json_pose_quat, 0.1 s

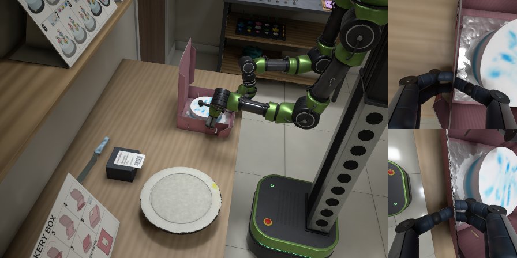R 448 -55 53, 38 24 -89, 92 3 40, 0, tips 0 -6 127, 12 7 129, -12 6 130. L 543 108 59, 21 1 -98, 4 -100 0, 0, tips 0 8 128, 12 -6 129, -12 -6 130. Base. Camera 360 1401 1221, 14 -72 -68, -97 -24 5
{"right": {"position": [0.448, -0.055, 0.053], "rotation": [0.060, 0.659, 0.716, 0.223], "gripper": 0.000, "thumb": [0.000, -0.006, 0.127], "index": [0.012, 0.007, 0.129], "middle": [-0.012, 0.006, 0.130]}, "left": {"position": [0.543, 0.108, 0.059], "rotation": [0.002, -0.995, -0.018, -0.103], "gripper": 0.000, "thumb": [0.000, 0.008, 0.128], "index": [0.012, -0.006, 0.129], "middle": [-0.012, -0.006, 0.130]}, "base": [0.000, 0.000, 0.000]}

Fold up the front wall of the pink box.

{"right": {"position": [0.458, -0.054, 0.053], "rotation": [0.032, 0.672, 0.718, 0.178], "thumb": [0.000, 0.003, 0.121], "index": [0.012, -0.002, 0.124], "middle": [-0.012, -0.002, 0.124]}, "left": {"position": [0.542, 0.108, 0.059], "rotation": [0.001, -0.994, -0.018, -0.104], "thumb": [0.000, -0.003, 0.122], "index": [0.012, 0.005, 0.121], "middle": [-0.012, 0.004, 0.124]}}
